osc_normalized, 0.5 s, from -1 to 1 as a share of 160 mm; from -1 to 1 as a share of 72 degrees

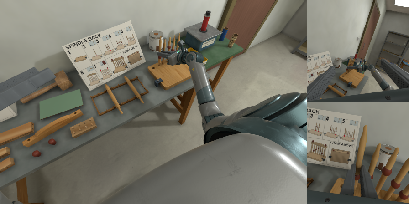R 733 -479 140, 91 16 -38, 17 -98 0, 13. L 478 64 456, 38 -92 -7, -82 -37 44, 128. Base. Camera 116 -39 706, 48 -30 -83, -53 -85 0

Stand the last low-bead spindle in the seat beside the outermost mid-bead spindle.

[0.003, 0.006, -0.014, 0.000, 0.000, 0.000, 1.00, -0.002, 0.000, 0.001, 0.000, 0.000, 0.000, -1.00, 0.000, 0.000, 0.000]
